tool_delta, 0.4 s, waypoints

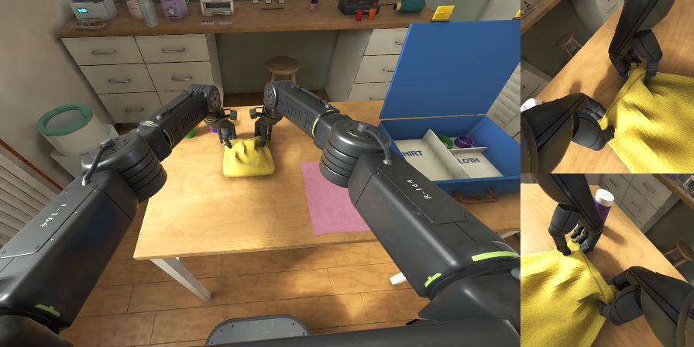R 6 520 535, 0 92 -38, -38 36 85, 5, tips 13 35 101, 18 51 104, 3 54 104, -11 53 103, -23 55 92. L -103 521 524, 5 92 -38, -25 -36 -90, 1, tips 14 -39 100, 18 -52 104, 4 -55 104, -10 -54 102, -23 -56 92. Base. Camera 540, 0 79 62, 100 0 0

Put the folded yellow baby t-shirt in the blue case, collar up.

R500497501500500500495t501506499i499495499m500496499r500496500l500496500 L500502501500500500499t500499500i499505499m500504500r500504500l500505500 B500500500
